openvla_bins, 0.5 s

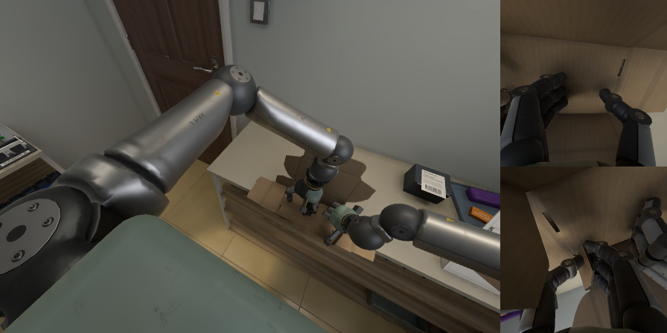R 312 175 659, 15 8 99, -77 -62 17, 0, tips 0 -8 142, 23 8 147, 0 6 147, -23 5 146. L 187 143 695, -9 60 80, -87 -43 23, 51, tips 0 34 145, 23 -34 147, 0 -34 146, -23 -33 147. Base. Head 30 50. Camera 1448, 0 -64 -77

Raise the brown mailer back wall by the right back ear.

129 130 130 128 129 129 0 128 135 124 128 125 127 128 125 126 128 125 126 120 111 112 124 133 124 90 128 125 128 128 140 127 128 135 127 128 131 128 128 128 128 128 128
